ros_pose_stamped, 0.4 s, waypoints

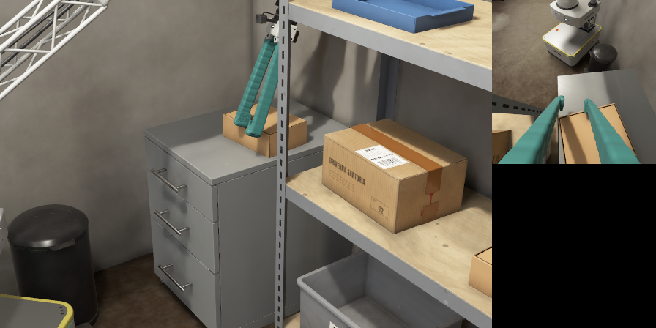R 741 634 98, -29 -26 -92, -54 84 -6, 70. Camera 1104 -1229 917, -17 88 -45, 98 19 -1
pose: {position: {x: 0.7415, y: 0.6336, z: 0.0979}, orientation: {x: 0.271, y: -0.942, z: 0.085, w: 0.176}}
gripper: {position: 0.0699}

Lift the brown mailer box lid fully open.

pose: {position: {x: 0.7415, y: 0.6347, z: 0.0823}, orientation: {x: 0.271, y: -0.943, z: 0.085, w: 0.175}}
gripper: {position: 0.0700}
